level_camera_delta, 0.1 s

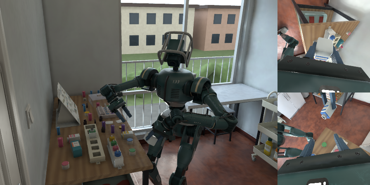R -68 587 1262, 61 73 -31, -45 0 -89, 66. L 77 656 1125, -59 78 20, -81 -55 -22, 45. Base. Camera 853, 0 32 95, 100 -1 0

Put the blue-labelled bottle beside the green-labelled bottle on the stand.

R500500500500500500500 L469496538536470499485 B500500500
